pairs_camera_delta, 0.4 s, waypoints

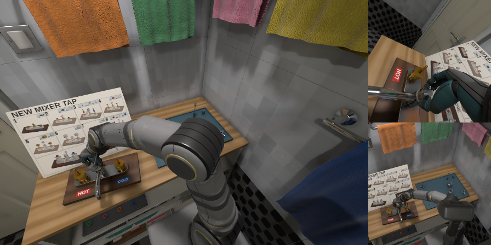R -343 164 574, 1 73 69, -97 -16 18, 23, tips 12 21 104, 21 57 105, 4 57 105. Base. Camera 622, 0 -72 -69

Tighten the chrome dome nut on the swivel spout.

position x=-1 y=+0 z=-1 rotation rx=+0.1 ry=+33.5 rz=+32.3 grip=-15 thumb thumb_x=+3 thumb_y=+24 thumb_z=-8 index index_x=-2 index_y=-11 index_z=-3 middle middle_x=+0 middle_y=-12 middle_z=-4 | base forward=+0 left=+0 turn_left=+0.0
